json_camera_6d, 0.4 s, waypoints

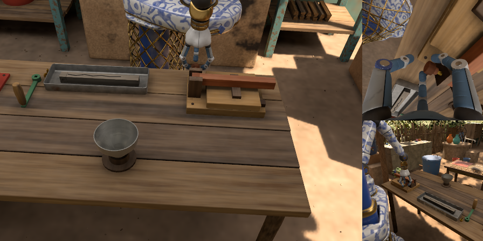R 52 -204 1187, -5 69 72, -3 72 -69, 42, tips 0 -29 146, 25 14 146, -25 15 146. Base. Camera 1543, 5 -70 -71
{"arm": {"position": [0.052, -0.204, 1.187], "rotation": [0.998, 0.058, 0.012, -0.033, 0.720, -0.694], "gripper": 0.042, "thumb": [0.000, -0.029, 0.146], "index": [0.025, 0.014, 0.146], "middle": [-0.025, 0.015, 0.146]}, "base": [0.000, 0.000, 0.000]}

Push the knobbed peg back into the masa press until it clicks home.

{"arm": {"position": [0.053, -0.216, 1.195], "rotation": [0.998, 0.060, 0.014, -0.033, 0.714, -0.700], "gripper": 0.042, "thumb": [0.000, -0.029, 0.146], "index": [0.026, 0.015, 0.147], "middle": [-0.025, 0.015, 0.147]}, "base": [0.000, 0.000, 0.000]}
